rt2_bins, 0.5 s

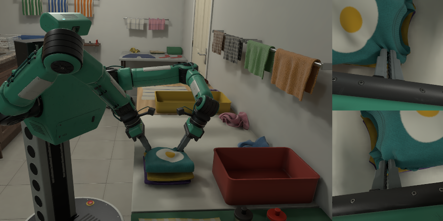R 435 102 70, 36 30 -88, 62 -78 -1, 5. L 546 179 73, -37 -29 -88, -61 79 0, 4. Base. Camera 1054 -715 610, -52 78 -34, 83 56 3

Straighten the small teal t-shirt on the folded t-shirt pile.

0 126 129 142 127 127 127 239 127 131 142 127 126 128 239 128 128 128
